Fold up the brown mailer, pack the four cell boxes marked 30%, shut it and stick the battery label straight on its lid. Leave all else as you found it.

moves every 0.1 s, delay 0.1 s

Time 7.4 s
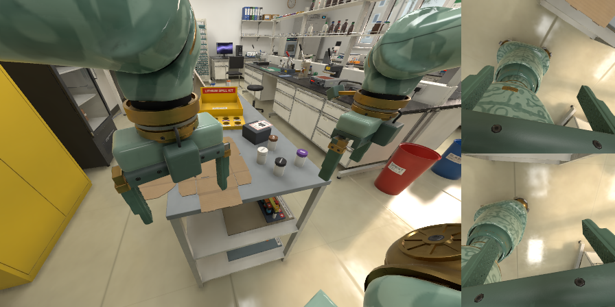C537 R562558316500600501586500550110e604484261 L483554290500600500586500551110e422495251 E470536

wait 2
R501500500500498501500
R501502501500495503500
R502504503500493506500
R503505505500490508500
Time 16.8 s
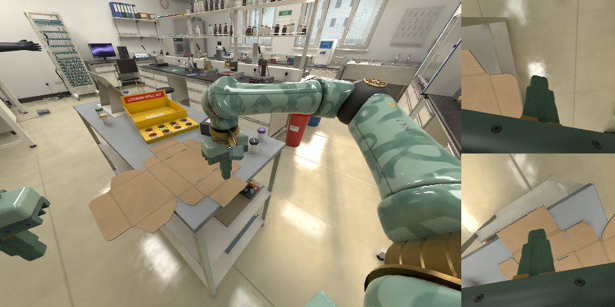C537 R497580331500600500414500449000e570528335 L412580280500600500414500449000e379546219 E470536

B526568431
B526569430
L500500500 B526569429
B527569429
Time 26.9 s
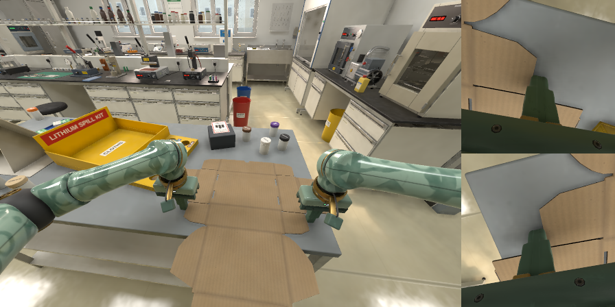C539 R561613311501600500401501511000e620547271 L462615320499600500401499511000e397572292 E506539

hold
R500499499
hold
hold
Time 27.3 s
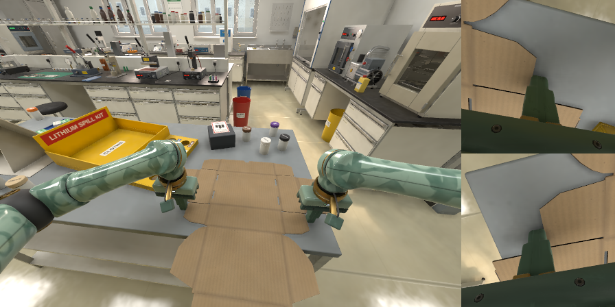C539 R561613311501600500401501511000e620547271 L462615320500600500401500511000e397572291 E506539

hold
R499500500500500501500 L501500500500499499500
R498500500 L502499499
R498497500 L502497499
R497494500 L502494499499500500500
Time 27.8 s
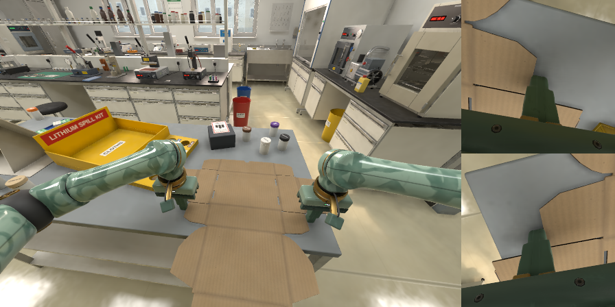C539 R561613311500600500401500511000e620547271 L462615320500600500400500510000e397572291 E506539

R497491499 L502491499
R497490499 L503490499
R496489500 L504489499
R495489500 L505489498
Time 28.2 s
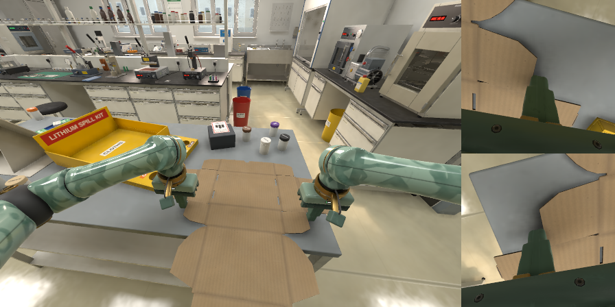C539 R561610311500600500401500511000e620545271 L463611320500600500400500510000e397569293 E506539

R494489500 L506489498
R494489500 L506490498
R493490500 L507490498
R494492500 L506492498
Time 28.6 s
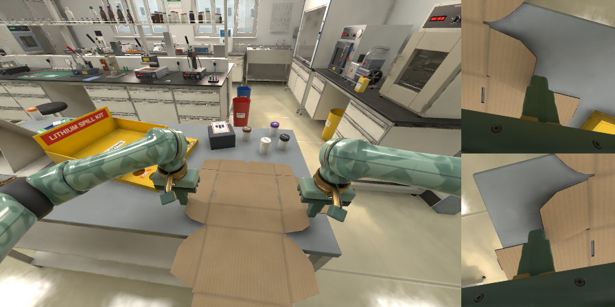C539 R559605311500600500401500511000e619543272 L464607320500600500400500510000e398566295 E506539

R503502499 L496502500
R513513498 L486513501
R512520498 L488521501
R504522499 L496523500
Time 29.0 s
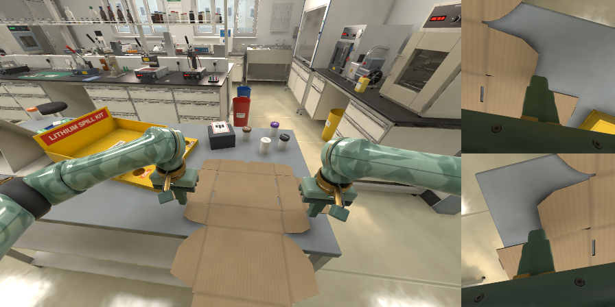C539 R561606311500600500401500511000e620544270 L462608320500600499400500510000e396566294 E506539

R497516500 L502516499
R493505501 L506504499
R494495500 L506495499
R496489500 L505489499
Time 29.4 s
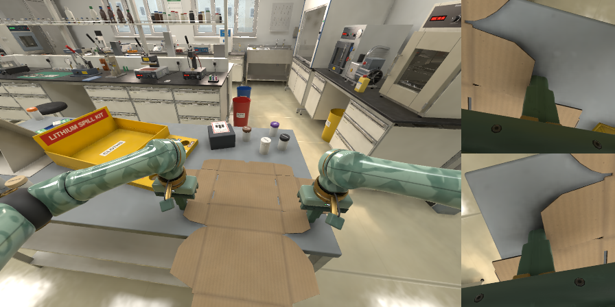C539 R561613311500600500401500511000e620548271 L462614320500600499400500510000e397571292 E506539

R495486500 L506486498
R493484500 L507485498
R491484500 L508485498
R490485500 L510485498e507493507
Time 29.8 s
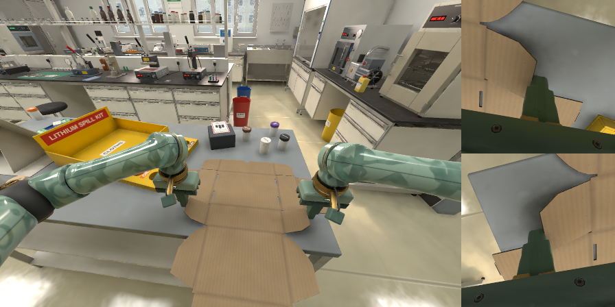C539 R559607311500600500401500511000e619544272 L464609320500600500400500510000e398567294 E506539

R489486501 L511486498
R487488501 L513487498
R485492501 L516492498
R482496501 L519496498
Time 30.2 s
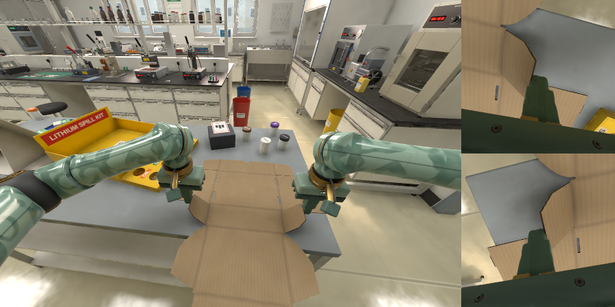C539 R554601312500600500401500511000e616541275 L469603319500600500400500510000e402563298 E506539

R478498502 L521498498
R475498502 L524498497
R474499502 L525499496
R475502502 L525501497
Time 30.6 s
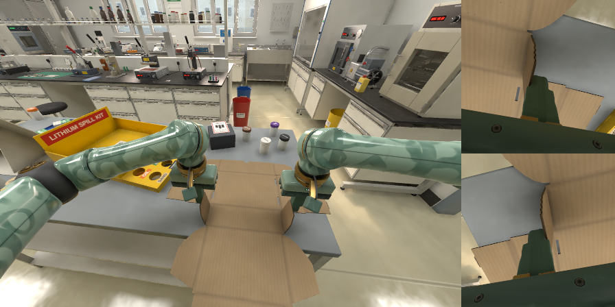C539 R545600313500600500401500511000e609540281 L478602318500600499400500510000e410562302 E506539

R477507502 L524507497
R479512501 L521512497e519514502
R484515501 L516515498
R488516500 L511516498
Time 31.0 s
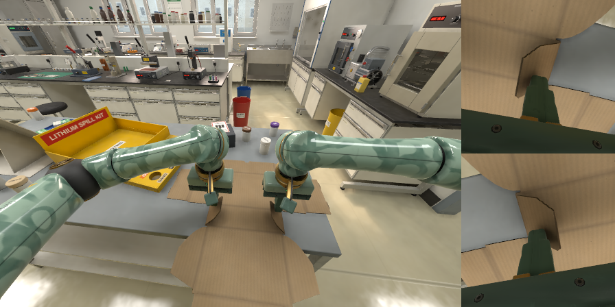C539 R535603314500600500401500511000e601541287 L489605317500600499400500510000e419564305 E506539

R493515500 L507515498
R496513500 L504512499
R498507499 L502507500
hold
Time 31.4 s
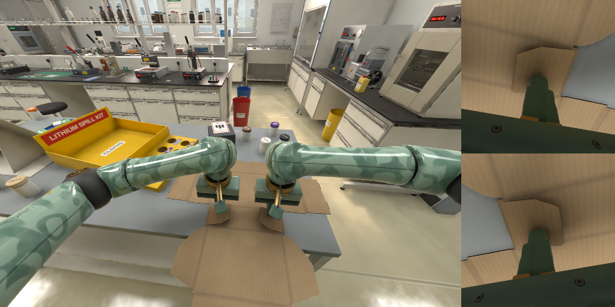C539 R531610314500600500401500511000e598546289 L492612317500600500400500510000e422570304 E506539

hold
hold
hold
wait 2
R501497500 L499497499
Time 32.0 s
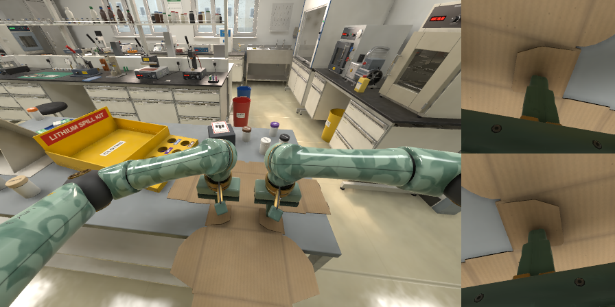C539 R531610314500600500401500511000e598546289 L493612317500600500400500510000e422570304 E506539

R504483500 L496483500
R508468499 L492468500
R518462498 L482461501
R529464497 L471464502
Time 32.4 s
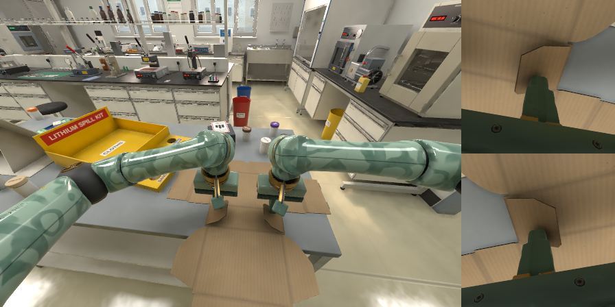C539 R533603314500600500401499511000e600541288 L491605317500600500400500510000e420564305 E506539

R535472496499500500500 L464473503
R535483496 L465483503e469491490
R523492498 L478491502
L492498500
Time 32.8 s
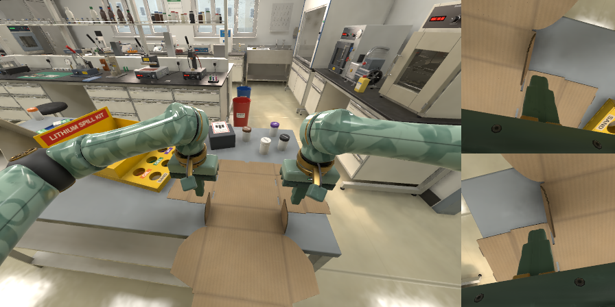C539 R547591312499600500401499511000e611534279 L477593318501600500400501510000e408555303 E506539

hold
hold
hold
R512503516 L492502518
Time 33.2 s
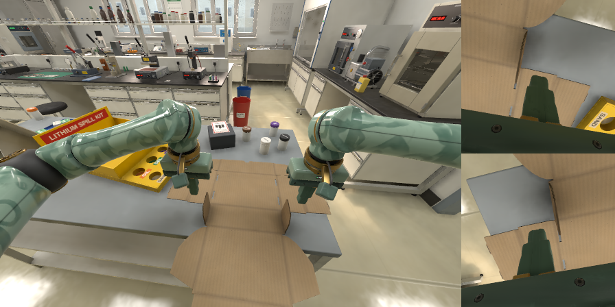C539 R549590312499600500401499510000e612534278 L475592318500600500400500510000e406555302 E506539

R524506533 L483506537
R528508539 L479508544
R527509540 L479508544
R524510540 L483508544
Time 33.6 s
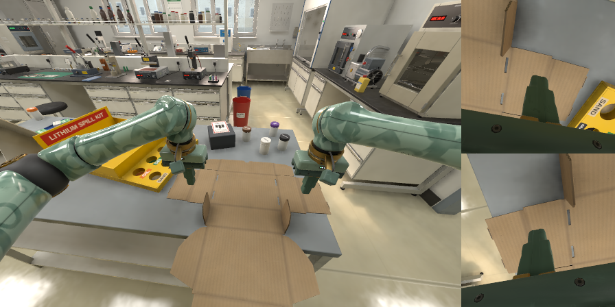C539 R557592323499600499401499511000e613537278 L469595331500600499400500510000e405557301 E506539

R519511541e487508511 L489510544
R513515544501500499500 L496513546
R508517545 L501516545
R505519543 L504519544502500499500
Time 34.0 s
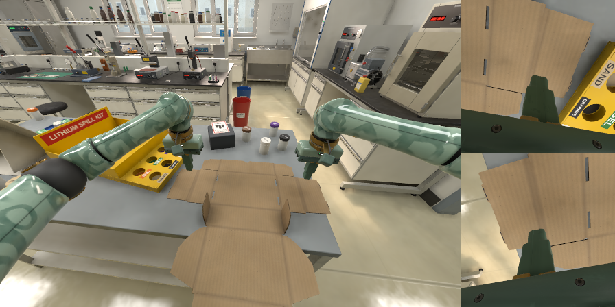C539 R566598342499600499401499510000e606542283 L464600351500600498400500510000e412562304 E506539

R504521539 L505521539
R502523525 L503524524501500500500
R501524511 L501524511
R500518503 L501517504
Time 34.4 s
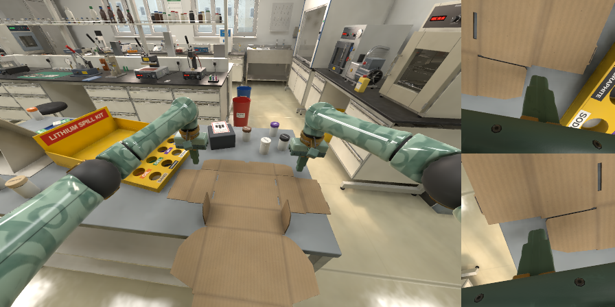C539 R567607357499600498401499511000e593549291 L465609366501600498400501510000e427565306 E506539

R500511500 L500510501
R499506499 L500507500
R499505499 L500505499
hold
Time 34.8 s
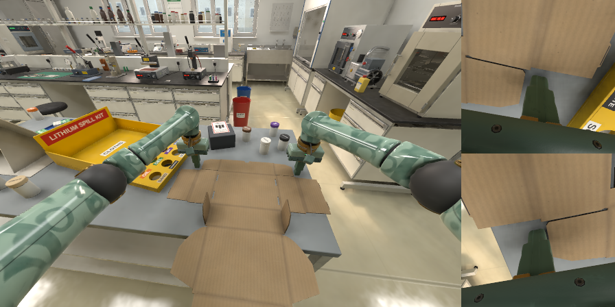C539 R568613359500600500401500510000e592552291 L465615368501600499400501510000e429568306 E506539

hold
R498502500 L502500500
R498500500 L502499500
R497499500 L502499500
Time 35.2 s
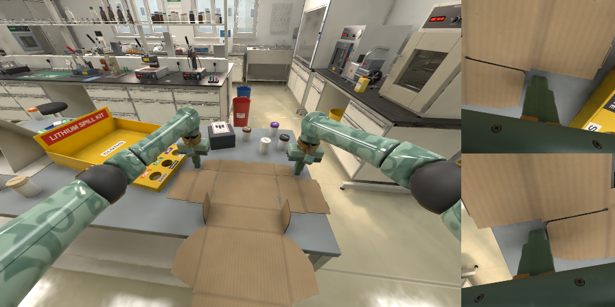C539 R568613359500600500401500511000e592552291 L465615368500600500400500510000e429568306 E506539

hold
L500499499
hold
hold
hold
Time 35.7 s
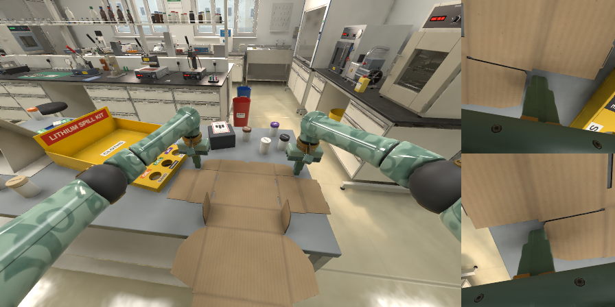C539 R567612359500600500401500511000e592552291 L466615368501600500400501510000e429568306 E506539

R499499499 L501499499
R497499500 L504499499
R495500500 L506499499
R494500500 L505500499
R500499499 L500499499
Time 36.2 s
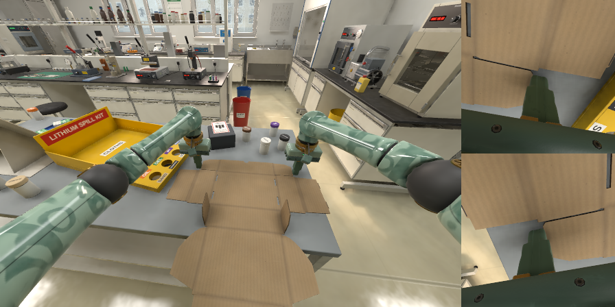C539 R566612359500600500401500511000e591552292 L467615368500600500400500510000e430568306 E506539

hold
L500500500
hold
hold
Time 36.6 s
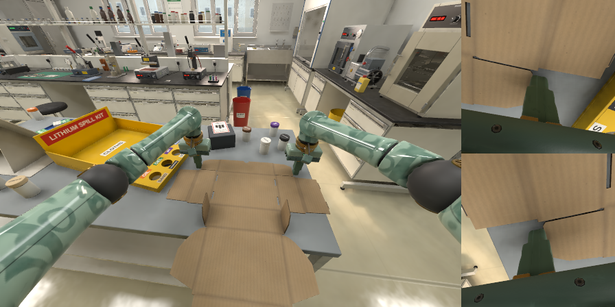C539 R566612359500600500401500511000e591552292 L467615368500600500401500510000e429568306 E506539

hold
R499500500 L501499499
R498500500 L502499499501501501500
R497497499 L502497499
R497494499 L502494499
R497491500 L503491499500500499500
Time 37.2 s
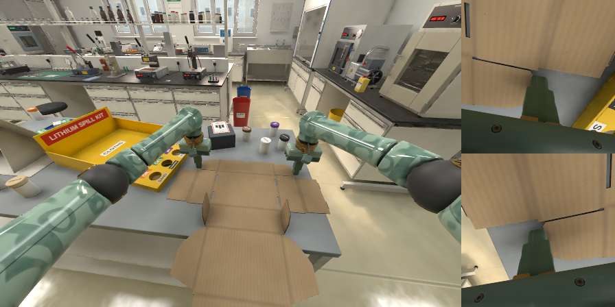C539 R566612359500600500401500511000e591552292 L467615368499600500401499511000e430568306 E506539

R497489500 L503489498
R496489500 L504488498
R495488500 L505489499
R494488500 L506489499
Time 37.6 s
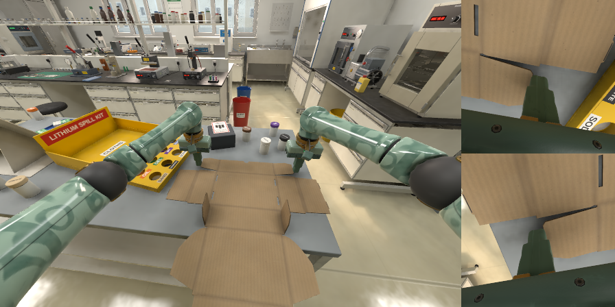C539 R566608359500600500401500511000e591550292 L467611367499600500401499510000e429566307 E506539

R493489500 L507489498
R493490500 L507490498
R494492500 L506492499
R503501499 L496502500
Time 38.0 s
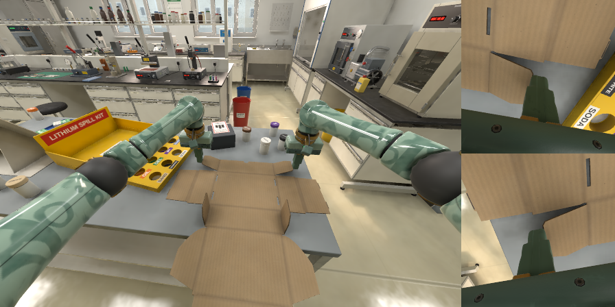C539 R564604359500600499401500511000e590548292 L469606367499600500401499510000e430564308 E506539

R513512498 L487513501
R512521499 L488521501
R505523499501500500500 L496523500
R497515499 L503515499
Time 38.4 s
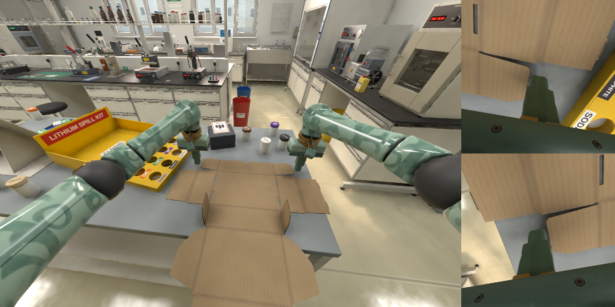C539 R567608359500600500401500510000e592550291 L466611368500600500401500511000e428566307 E506539

R493504500 L506504499
R494494500 L506494499
R496489500 L504489498
R495486500 L506486498
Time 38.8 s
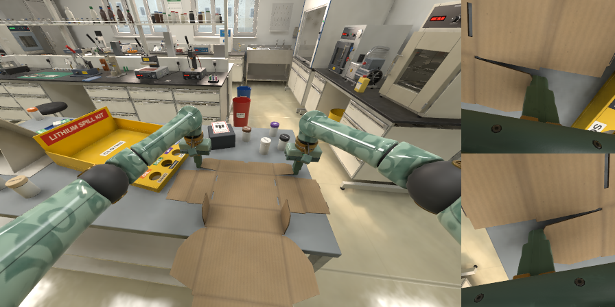C539 R566611359500600500401500511000e591552291 L467614368500600500401500510000e430568306 E506539

R493485500 L507484499
R491484500 L508484499
R490484501 L509485498
R488485501502500500500 L511485498502500500500
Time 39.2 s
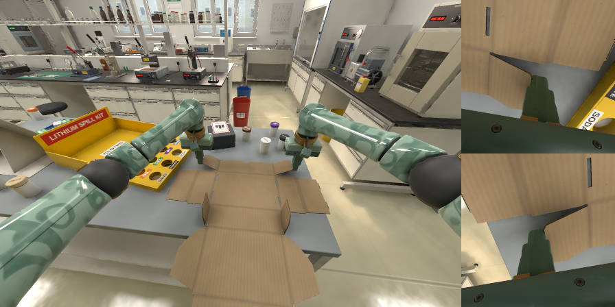C539 R563605359500600500401500511000e590549292 L470608367500600500401500510000e431565307 E506539

R487487501504500500500e500490501 L513487497504500499500
R484491501504500500500 L516491497504500499500
R482495501504500500500 L518495497504500500500
R478498501505499500500 L522497497505500500500
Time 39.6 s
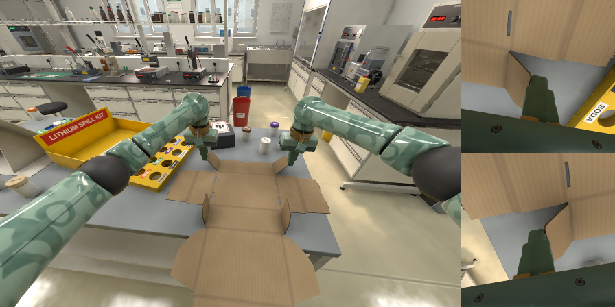C539 R557600360500600505401500511000e589546293 L475603367500600505401500510000e432563308 E506539

R475498502505500500500 L524498497505500499500
R474499502505500500500 L525499497504500499500
R474500502505500499500 L525501497504500499500
R477506501504500499500 L524507497505501499500
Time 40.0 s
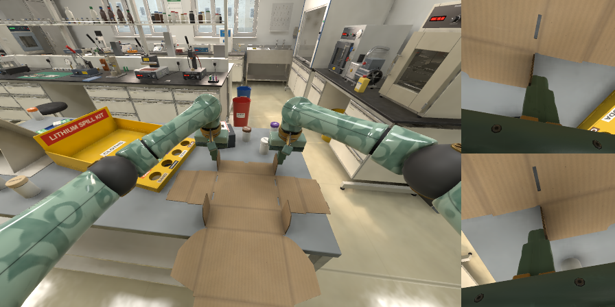C539 R547600361501599512401499510000e586546294 L486602366501599512401500510000e437564308 E506539

R479511501504500500500 L520512497504500499500
R484515501 L516515497502500500500
R488516500 L511516498501500500500
R494515500 L507515499
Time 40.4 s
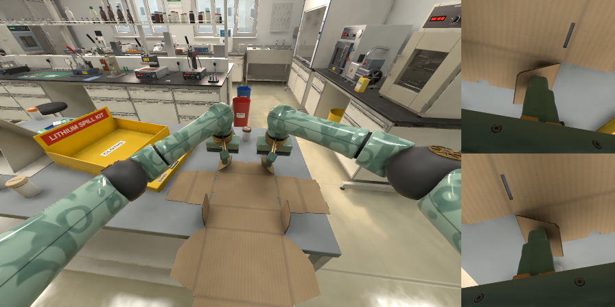C539 R538604362502599517401500510000e581548296 L495607365502599517401500511000e442567307 E506539

R496512500 L503512499
R499507500 L501507499
hold
hold
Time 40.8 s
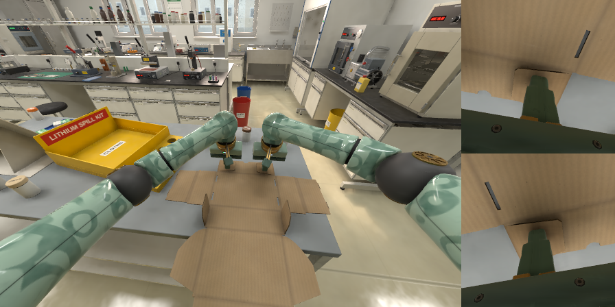C539 R536610362502599517401500511000e579551296 L497612364502598517401500511000e443569306 E506539

R500499499
hold
hold
hold
R500497499 L499496500
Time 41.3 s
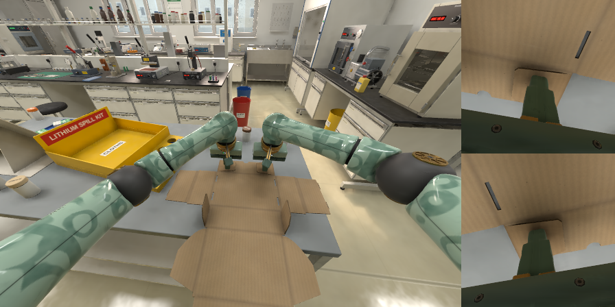C539 R536610362502599517401500511000e579551296 L497612364502598517401500511000e443569306 E506539

R503483499 L497482500
R508467499 L492467500
R519461498e517476496 L482461501
R529464497 L471464502
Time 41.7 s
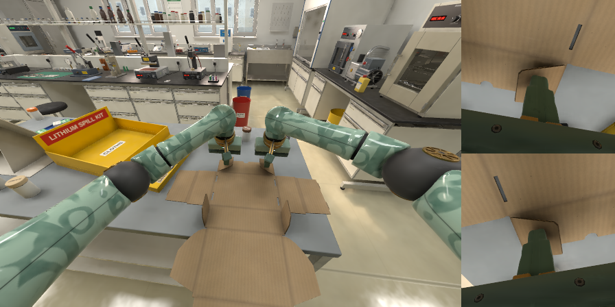C539 R538602362502599517401500511000e581548295 L495605364502598517401500511000e441566307 E506539

R535473496 L464473503
R535483496500500500500 L465483503
R523492498 L478492502
R508497499
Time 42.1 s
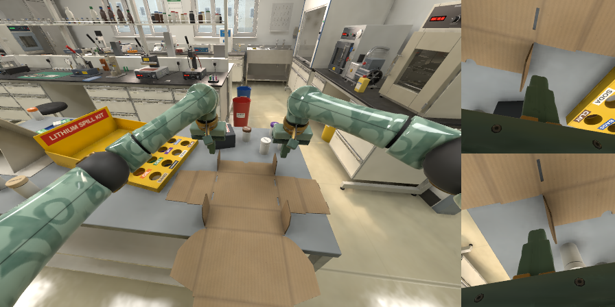C539 R552590360501598518401500510000e592541292 L481593366502598517401500510000e430561308 E506539

L499499500
hold
hold
R493500483495500500535 L511497520504500500500
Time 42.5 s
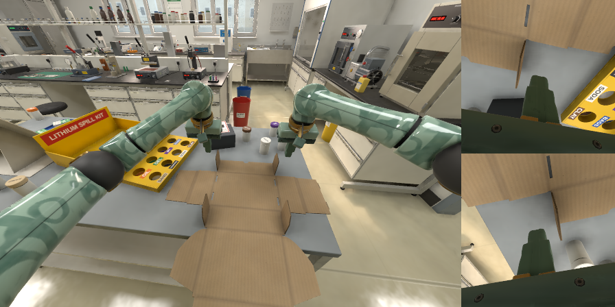C539 R554590360501598517401500510000e593541291 L479592366502599517401500511000e429560308 E506539

R486501467491499501540 L521494540507499499500
R485502462489499501540 L521497536506499500500
R484502462489500501540 L514502524505500500500
R483503463489500501540 L507512513
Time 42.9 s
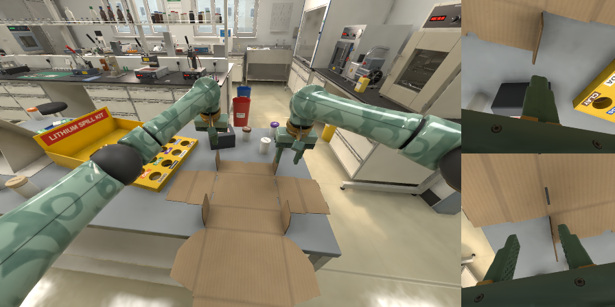C539 R549590349500600507400500509052e595539290 L485591378502597523400500510000e442556310 E506539

R485507466490500501530 L503522506
R491515476492500501500 L501537502501499500500
R495525486e501510500 L500545499
R497538493498499500500 L500530498
